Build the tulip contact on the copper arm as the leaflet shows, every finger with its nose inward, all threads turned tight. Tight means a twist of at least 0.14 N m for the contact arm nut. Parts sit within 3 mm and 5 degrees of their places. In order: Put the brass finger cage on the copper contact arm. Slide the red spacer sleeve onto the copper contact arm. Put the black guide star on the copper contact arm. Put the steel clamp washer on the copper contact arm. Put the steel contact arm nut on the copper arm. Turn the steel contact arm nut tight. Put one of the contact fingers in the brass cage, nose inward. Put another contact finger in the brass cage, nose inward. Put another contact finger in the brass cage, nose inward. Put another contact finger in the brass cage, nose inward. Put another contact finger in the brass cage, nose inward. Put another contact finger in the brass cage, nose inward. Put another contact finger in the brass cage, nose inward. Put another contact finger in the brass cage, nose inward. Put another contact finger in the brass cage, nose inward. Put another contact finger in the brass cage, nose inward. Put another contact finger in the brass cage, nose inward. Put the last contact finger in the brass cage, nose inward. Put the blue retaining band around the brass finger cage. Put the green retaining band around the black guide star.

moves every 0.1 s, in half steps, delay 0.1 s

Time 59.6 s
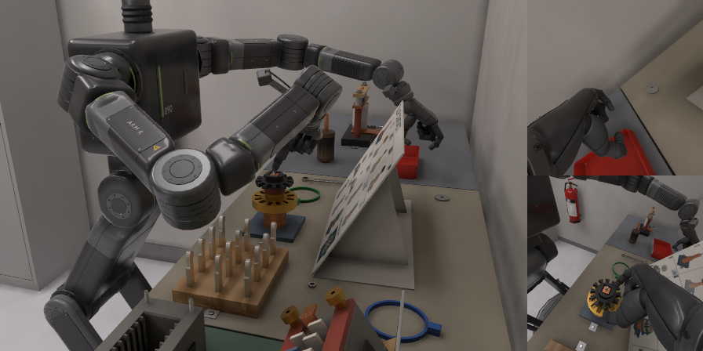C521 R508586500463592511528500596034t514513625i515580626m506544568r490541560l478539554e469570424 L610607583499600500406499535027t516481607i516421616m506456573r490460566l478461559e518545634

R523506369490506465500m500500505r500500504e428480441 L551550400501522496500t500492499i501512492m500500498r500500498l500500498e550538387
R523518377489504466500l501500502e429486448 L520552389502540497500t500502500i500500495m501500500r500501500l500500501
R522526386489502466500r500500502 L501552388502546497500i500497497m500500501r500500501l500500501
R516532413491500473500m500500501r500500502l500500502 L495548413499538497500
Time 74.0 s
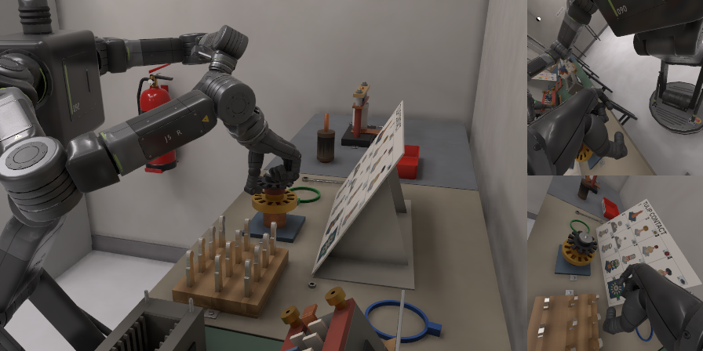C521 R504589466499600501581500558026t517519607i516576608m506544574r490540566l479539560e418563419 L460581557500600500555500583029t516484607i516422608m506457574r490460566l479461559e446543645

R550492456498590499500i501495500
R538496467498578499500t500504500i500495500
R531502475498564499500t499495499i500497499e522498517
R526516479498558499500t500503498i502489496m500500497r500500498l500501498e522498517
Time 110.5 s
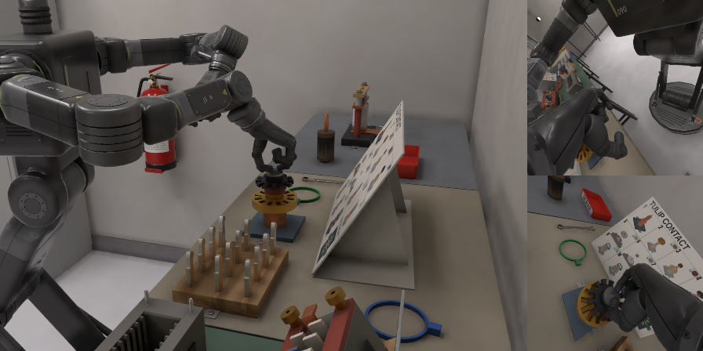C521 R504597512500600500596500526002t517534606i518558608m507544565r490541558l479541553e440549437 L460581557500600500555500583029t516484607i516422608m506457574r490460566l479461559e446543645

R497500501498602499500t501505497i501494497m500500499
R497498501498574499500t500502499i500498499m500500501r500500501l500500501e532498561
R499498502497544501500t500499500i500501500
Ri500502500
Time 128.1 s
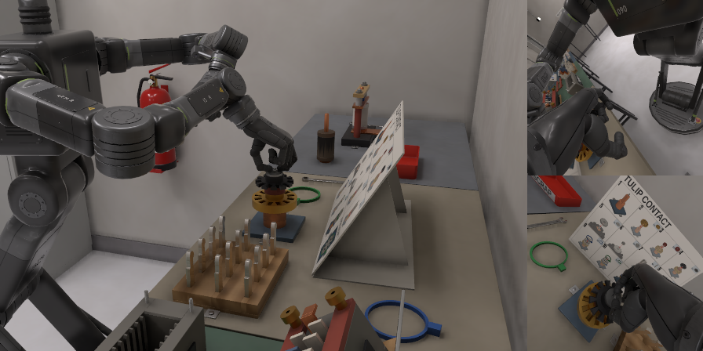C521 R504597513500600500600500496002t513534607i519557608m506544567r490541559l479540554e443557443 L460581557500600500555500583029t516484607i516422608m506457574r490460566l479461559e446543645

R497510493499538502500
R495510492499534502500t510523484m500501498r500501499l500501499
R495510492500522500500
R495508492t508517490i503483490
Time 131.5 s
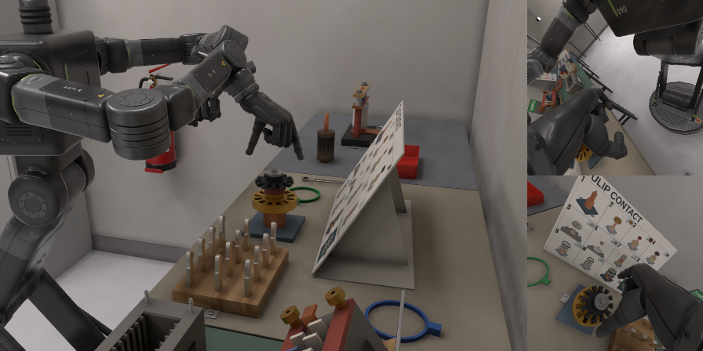C521 R504585512500600500595500469072t516488623i515606624m506543574r490540566l478539559e447551449 L460581557500600500555500583029t516484607i516422608m506457574r490460566l479461559e446543645

R486506470501462498500t499513501i500489501 L497438577500496500500
R486508470501460498500t500512500i500485501 L497438596500504500500
R489508469500460500500t500509500i500488500 L498462587500506500500
R489508469500460500500t500510500i500488500 L500486562500506500500
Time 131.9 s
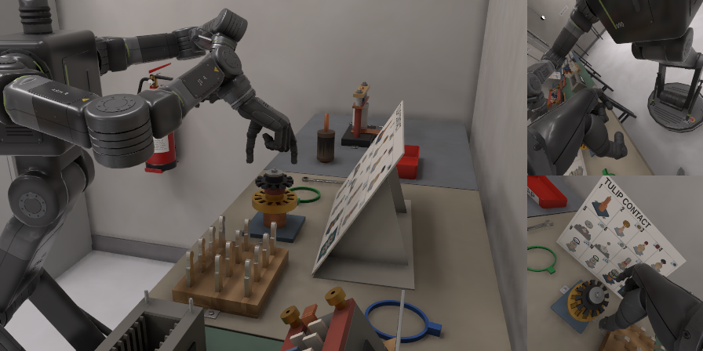C521 R502587506500600500600500493052t515501625i515593625m506543574r490540566l478539559e441551438 L460570571500600500553500585029t516484607i516422608m506457574r490460566l479461559e438540654

R490508467500460500500t500512500i500488500 L499500531
R490508465500460500500t500511500i500488500 L499500509
R489510466500460500500t500510500i500488500
R487510465503460499500t500509500i500489500
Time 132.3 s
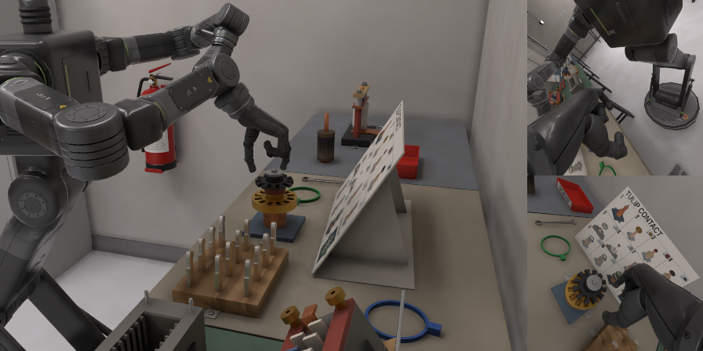C521 R500589500500600499597500522031t515514625i515577626m506543574r490540566l478539559e433553429 L461569580500600499555500583029t516484607i516422608m506457574r490460566l479461559e434540658

R486508467503460499500t500509500i500494500
R486510467500460500500t501502499i501495499
R486512467500460500500t502516496i503482495m500500498r500500499l501501499
R486512467500460500500t500504500i500499500m500500501r500500501l501500500e472496477
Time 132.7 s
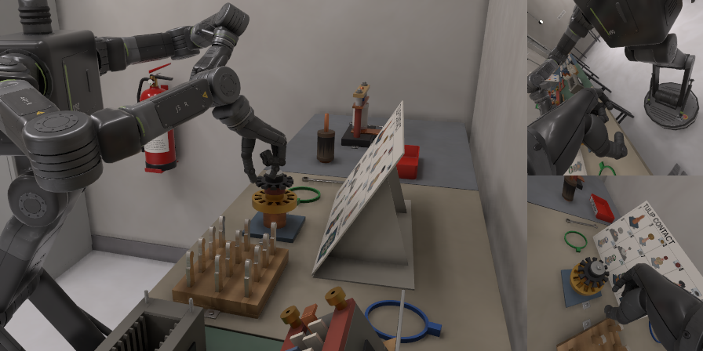C521 R498591493500600500587500550017t515524624i515567625m507543574r490540566l478539559e425554422 L461569580500600500555500583029t516484607i516422608m506457574r490460566l479461559e434540658

R485512464500460500500r500500501
R484512463500460500500t500505499i500497499m499500500r500500499
R482516462500460500500t499499500i499503500m499500500r499500500
R481518464500460500500i499504501
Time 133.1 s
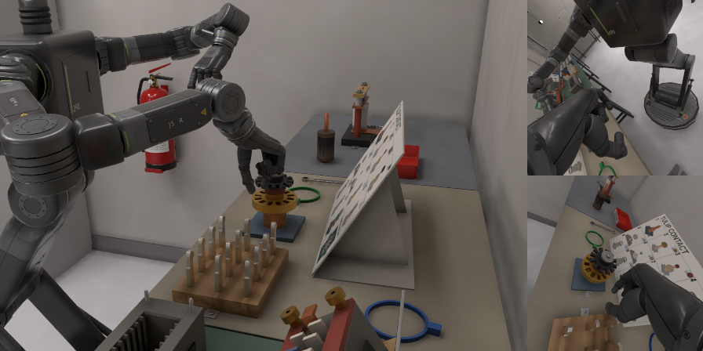C521 R495594486500600500569500573008t515530624i516562625m506543574r490540566l479539559e420554418 L461569580500600500555500583029t516484607i516422608m506457574r490460566l479461559e434540658

R480520465500460500500t500496501m500500501r500500501
R480522468500460500500t500498501
R485524478500462500500
R492522487499468497500
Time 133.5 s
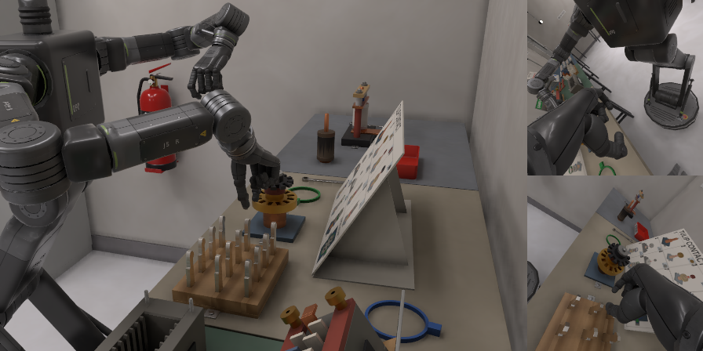C521 R491599478500600500545500589011t515528624i515565625m506543575r490540566l479539559e416556416 L461569580500600500555500583029t516484607i516422608m506457574r490460566l479461559e434540658

R493514496498480499500
R496504499
hold
hold
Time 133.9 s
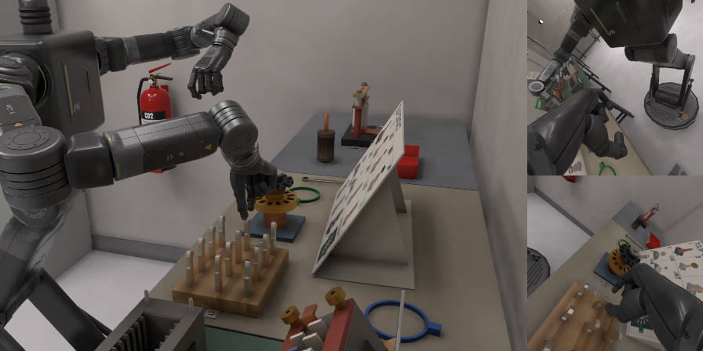C521 R490602476500600500530500595012t515528625i515565625m506543575r490540566l479539559e417558417 L461569580500600500555500583029t516484607i516422608m506457574r490460566l479461559e434540658

hold
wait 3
R500512500500498500500
R498526499
R498530499
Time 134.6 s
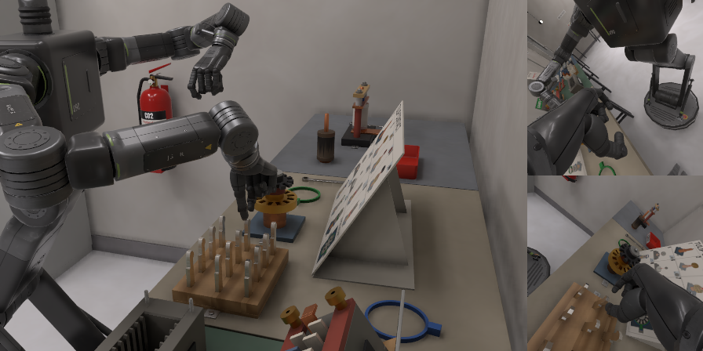C521 R490603476500600500530500595012t515528625i515565625m506543575r490540566l479539559e417558417 L461569580500600500555500583029t516484607i516422608m506457574r490460566l479461559e434540658

R498526499500498500500t500504500i500497500
R497514501t500506500i500495500
Rt500506500i500494500
Rt500506500i501494500
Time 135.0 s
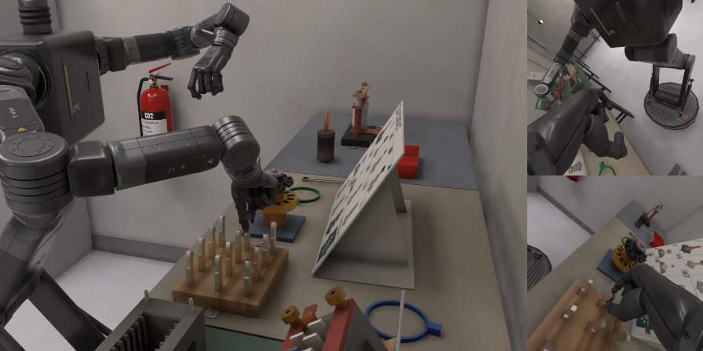C521 R490609476500600500529500596007t515531625i515563626m506543575r490540566l479539559e417560418 L461569580500600500555500583029t516484607i516422608m506457574r490460566l479461559e434540658

Rt501504499i501496499
Rt501510496i501490496m500500497r500500498l500501499
Rt502516494i503484494r500500497l500500497
Rt502518494i503484494m500500497r500500497l501500497
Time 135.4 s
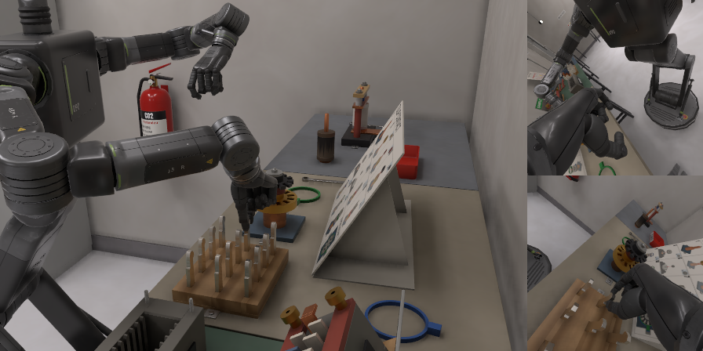C521 R490609476500600500529500596004t515533625i516560626m506543574r490540566l479539559e417560418 L461569580500600500555500583029t516484607i516422608m506457574r490460566l479461559e434540658

R499492502i503484494m500500497r500500497l501500497
R499472502m500500497r500500497
R499450504i502483494m500500497r500500497l500500498e506478499
R504430524500498500500m500500497r500500497l500500498e517474507
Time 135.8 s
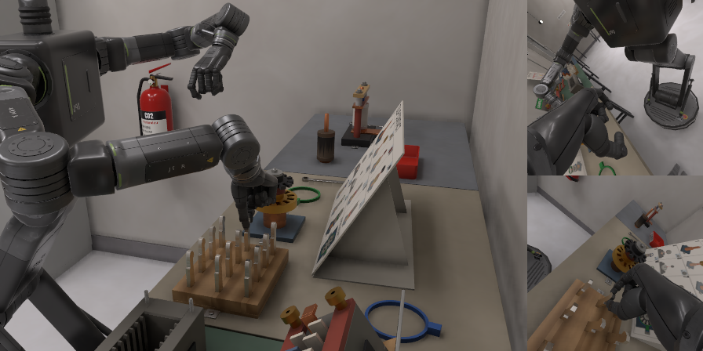C521 R490607476500600500529500596003t515534624i517560625m506544570r490540562l479539555e417560418 L461569580500600500555500583029t516484607i516422608m506457574r490460566l479461559e434540658

R510420550e536472519
R518412574502500501500m500500497r500501497l500501498e525484516 L497500501e500496500
R525408583502504501500e558472543
R530404582500508500500m500500497e563462550 L497496501500500500500
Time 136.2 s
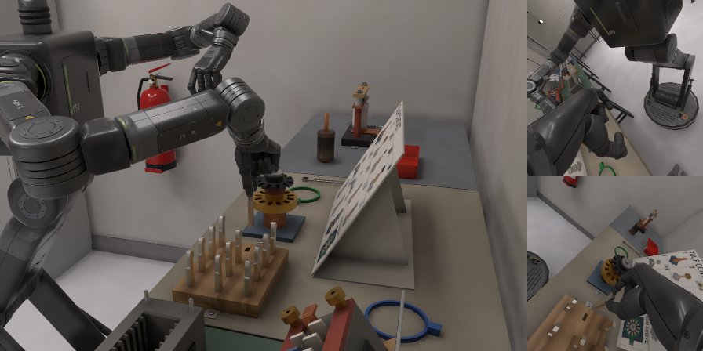C521 R493591485500600501528499596003t515534624i516560625m506544566r490540558l479540553e424554421 L461569579500600500555500583029t516484607i516422608m506457574r490460566l479461559e434540658

R532406576501508498500r499501499l500501499e559460553
R527436561e544468543
R520474542m500501499r500501499l500501499e532488535 L497498501
R510514521e516510520
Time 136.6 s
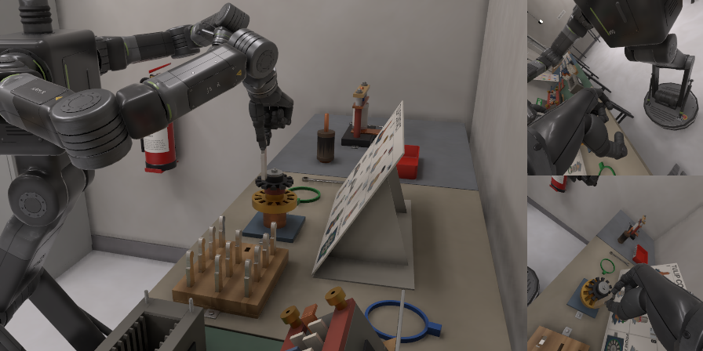C521 R500574501501600502533498595003t515534624i516560625m506544564r490541557l478541551e435547431 L461569580500600500555500583029t516484607i516422608m506457574r490460566l479461559e434539658

R503534507e501516503
R498528499r500501499
R498510496
hold
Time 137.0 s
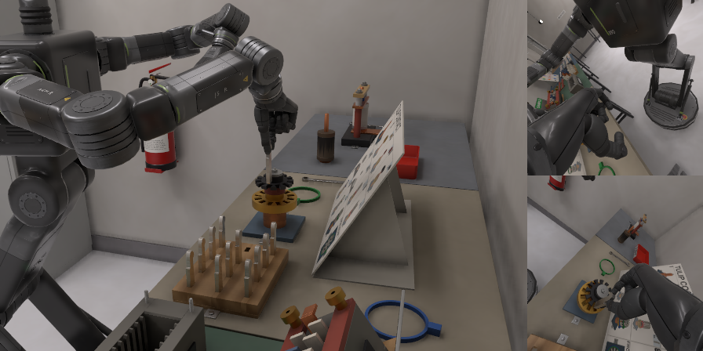C521 R501579504500600502533498595004t515534624i516560625m506545563r490542556l478541551e437549433 L461569580500600500555500583029t516484607i516422608m506457574r490460566l479461559e434540658

hold
R496502499500498500500
R497506498500496500500
R497510498
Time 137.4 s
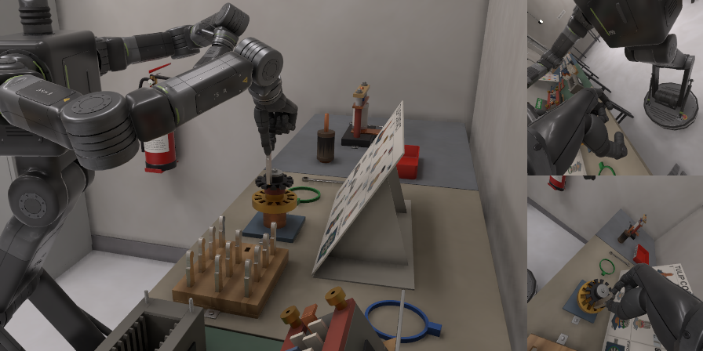C521 R501579504501600502532498595004t515534624i516560625m506545563r490543556l478541551e437549433 L461569580500600500555500583029t516484607i516422608m506457574r490460566l479461559e434539658

R497510501
R497506501
hold
hold
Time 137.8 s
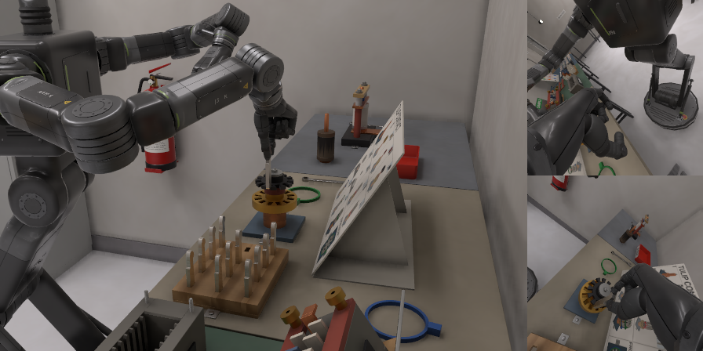C521 R501582504501600502531498595004t515534624i516560625m506545563r490543556l478541551e437550433 L461569580500600500555500583029t516484607i516422608m506457574r490460566l479461559e434540658

R497518501
R499536502
R499542502
R499534502
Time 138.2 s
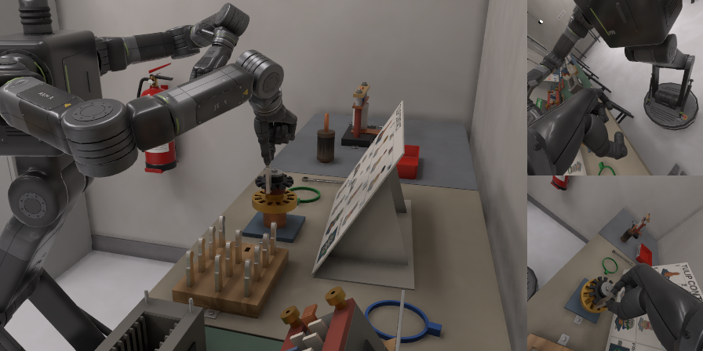C521 R501586504501600502531498595004t515534624i516560625m506545563r490543556l478541551e436552433 L460569580500600500555500583029t516484607i516422608m506457574r490460566l479461559e434540658

R497526501
R497518501t502513496i502488496
R497510498t501505499i501496499
R498502499t500499500i500501500
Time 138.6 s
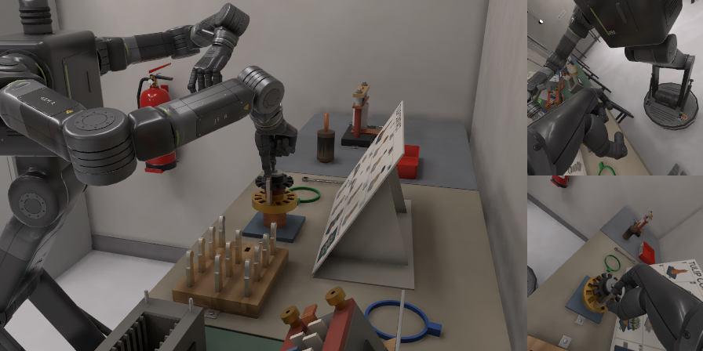C521 R501592504501600502531498595004t515533624i516560626m506545563r490543556l478541551e436555433 L461569580500600500555500583029t516484607i516422608m506457574r490460566l479461559e434540658

Rt500499500
Rt500498500i500501500
Rt500498500i499502500
hold
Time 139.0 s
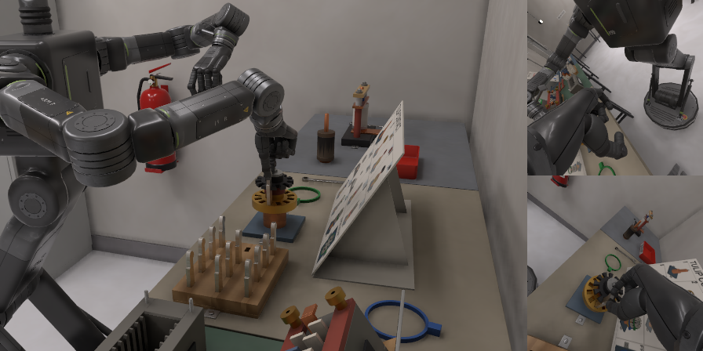C521 R501593504501600502531498595007t515531625i516562626m506545563r490543556l478541551e436556433 L461569580500600500555500583029t516484607i516422608m506457574r490460566l479461559e434540658

hold
Rm500498503r500500503l500500502
Rm500498505r500499504l500499503
Rm500499507r500498507l501498506
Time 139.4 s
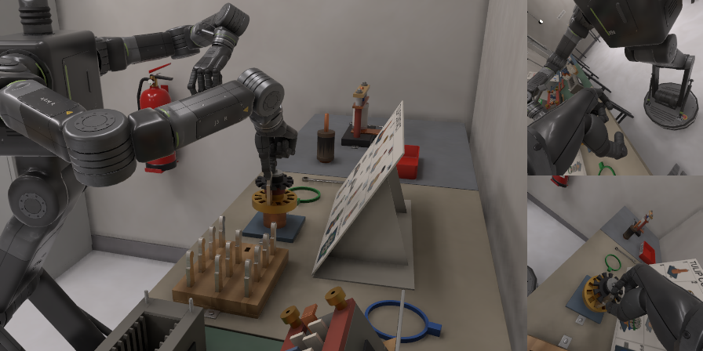C521 R501593504501600502531498595009t515530625i515564626m506544564r490542556l478541551e436556433 L461569580500600500555500583029t516484607i516422608m506457574r490460566l479461559e434540658

Rr500499504l500499503
R497496501t500498500i500501500r500500504l500500502
R497482501m500500502r500500502l500500502
R493468496m500500502r500500502
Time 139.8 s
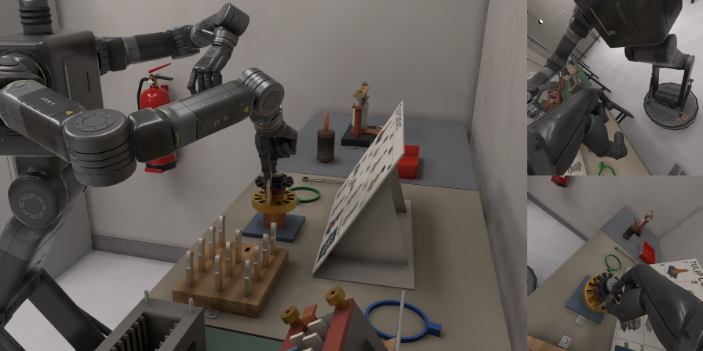C521 R501592504501600502531498595009t515529625i515565626m506543570r490541563l478540556e436556433 L461569580500600500555500583029t516484607i516422608m506457574r490460566l479461559e434540658

R475458479m500500502r500500502
R454460460500502500500m500500502l500500501
R431472438500506500500r500499501e441484437
R417494422499506502500m500501502l501500501e418488425
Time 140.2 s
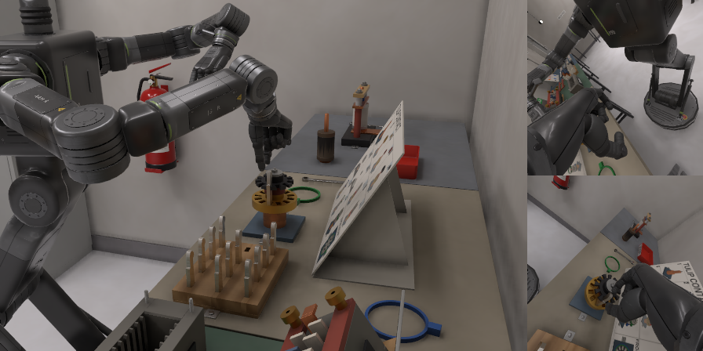C521 R497585501501600502531498595011t515528625i515565626m506543573r490541565l478540558e432553428 L461569580500600500555500583029t516484607i516422608m506457574r490460566l479461559e434540658

R418518418499500502500l501499501
R428538424499494502500
R451562447499494502500
R474578474
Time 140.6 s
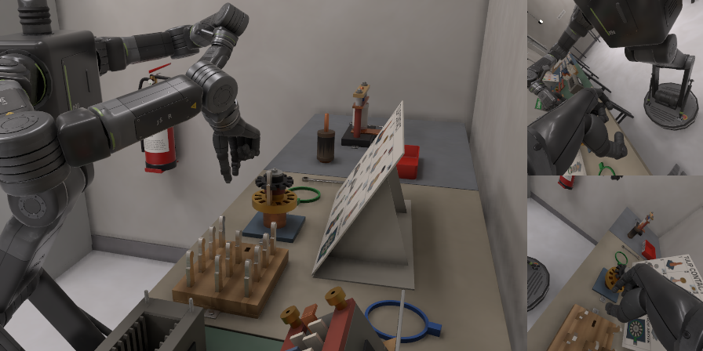C521 R480588484501600501532499595011t515528625i515565626m506544574r490540566l479539559e414552414 L460569580500600500555500583029t516484607i516422608m506457574r490460566l479461559e434540658

R491568492499498502500
R497542498
R497518501
hold
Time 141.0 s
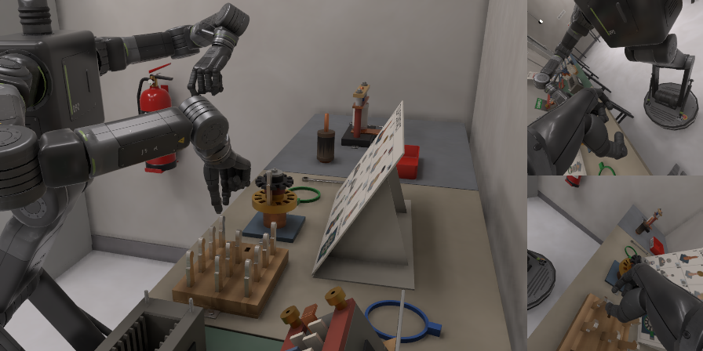C521 R477602480500600501530500595012t515528625i515565626m506544575r490540566l479539559e409556412 L461569580500600500555500583029t516484607i516422608m506457574r490460566l479461559e434540658

hold
hold
R499512502
R499526502498498499500
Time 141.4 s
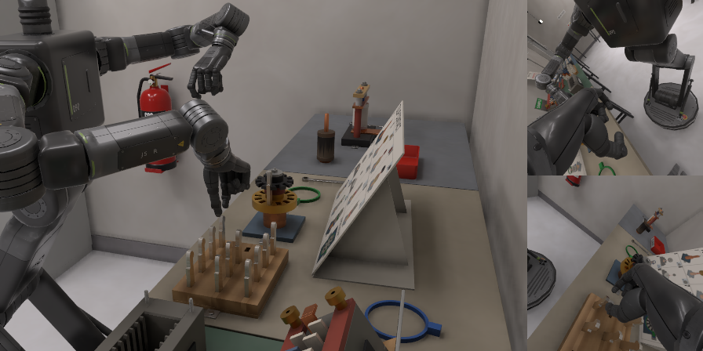C521 R477602481500600500530500595012t515528625i515565626m506544575r490540566l479539559e409556412 L460569580500600500555500583029t516484607i516422608m506457574r490460566l479461559e434540658

R497530501
R497524501t500504500i500495500
R497514501t500506500i500493500
Rt500506500i501492500
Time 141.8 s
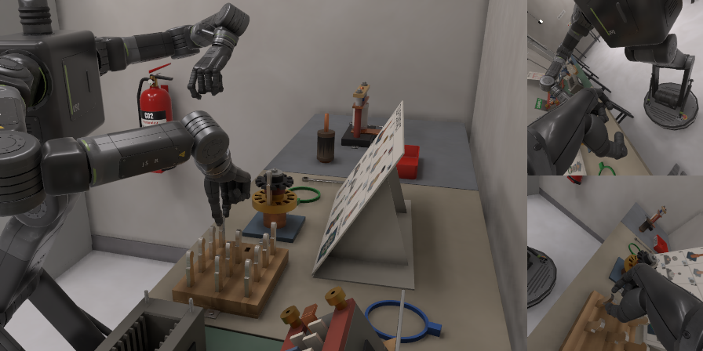C521 R477608480500600500530500596010t515529625i515564626m506544575r490540566l479539559e409558413 L461569580500600500555500583029t516484607i516422608m506457574r490460566l479461559e434540658

Rt500501499i501495499
Rt501507498i502491497m500500499
Rt501514495i502486494m500500497r500500497l500500498
R497494501t502520493i503483493l501500497
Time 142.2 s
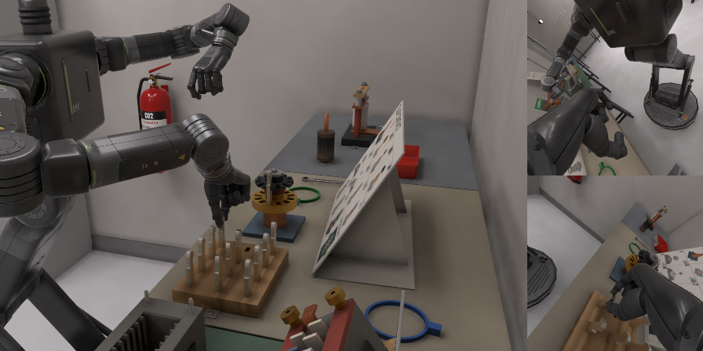C521 R477609481500600500530500596006t515531625i516559626m506544574r490540566l479539559e409559413 L460569580500600500555500583029t516484607i516422608m506457574r490460566l479461559e434540658

R497474501m500500497r500500497
R499446502t502518494m500500497r500500497l501501497e504478498
R502418504m500500497e510468499
R506398509500496500500m500500497r500500497l500500498
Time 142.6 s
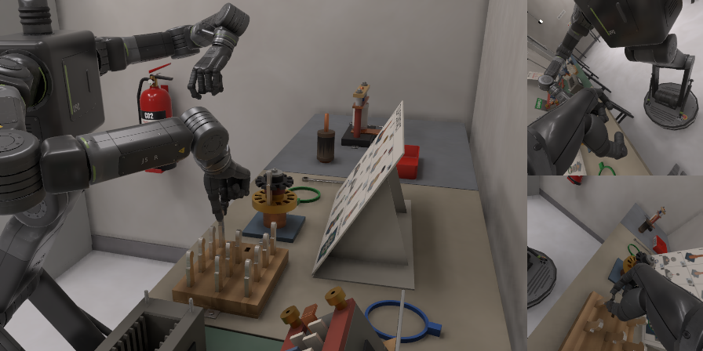C521 R477604481500600500530500596004t515532624i517559626m507544570r491540562l479539556e409557412 L461569580500600500555500583029t516484607i516422608m506457574r490460566l479461559e434539658

R519390522500486500500t503518494m500500497r500500497l500500498
R538390537500474500500
R559406556502466501500m500500497r499501498l500501498
R577428569502464501500
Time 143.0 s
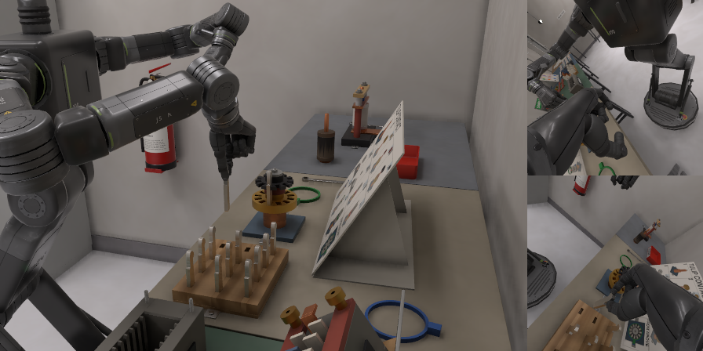C521 R481582485500600500520500598004t515532624i517559626m507544567r491540559l479540553e419551417 L460569579500600500555500583029t516484607i516422608m506457574r490460566l479461559e434539658

R588438577503462499500m500500497e609464607
R587452571501464498500t503518494m500501498r500501499l500501499
R569488552501468498500
R545530534500474500500
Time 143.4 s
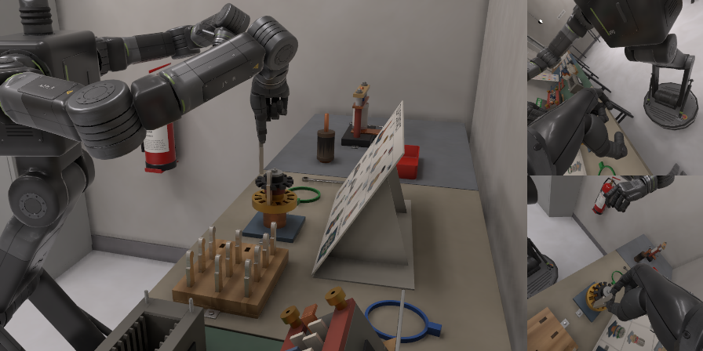C521 R500569499500600502493498600004t515532624i517559626m507544563r490541557l479541552e441544438 L461569580500600500555500583029t516484607i516422608m506457574r490460566l479461559e434540658

R522552514498486499500t504518494r500502499l500501499
R506548502
R499528494
hold
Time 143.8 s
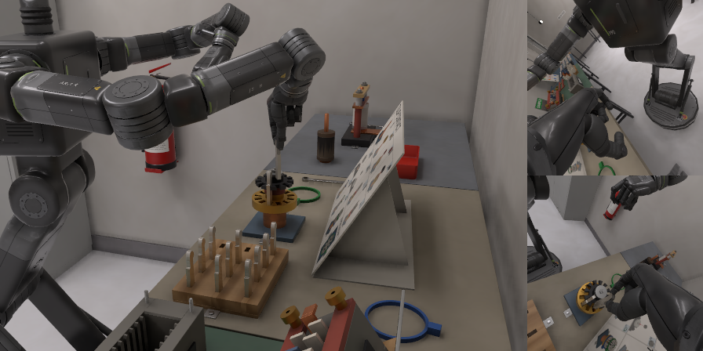C521 R506577504499600501481499598005t516532624i517559626m507545563r490543556l478542551e447547448 L461569580500600500555500583029t516484607i516422608m506457574r490460566l479461559e434540658

R497498498
hold
hold
R497502501501498498500
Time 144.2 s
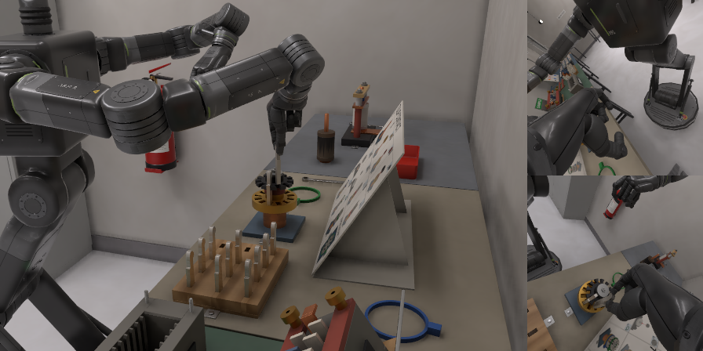C521 R506579504500600501481499598005t516532624i517559626m507545563r490543556l478542551e447547448 L460569580500600500555500583029t516484607i516422608m506457574r490460566l479461559e434540658

R499506502501496498500
R499510502
R497510501
R497506498
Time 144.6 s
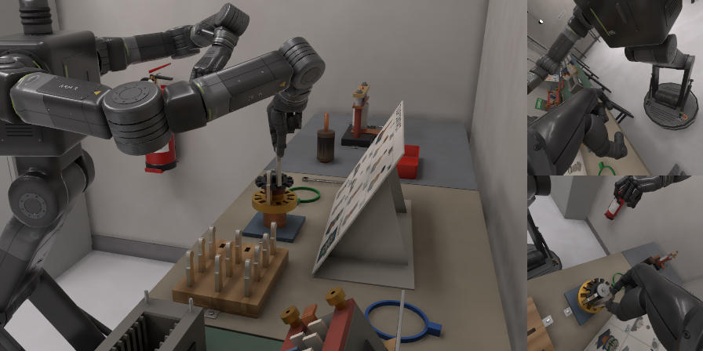C521 R506580504500600501479499598005t516532624i517559626m507545563r490543556l478542551e447548448 L461569580500600500555500583029t516484607i516422608m506457574r490460566l479461559e434540658

hold
R498498499
hold
R497500501
R497516501
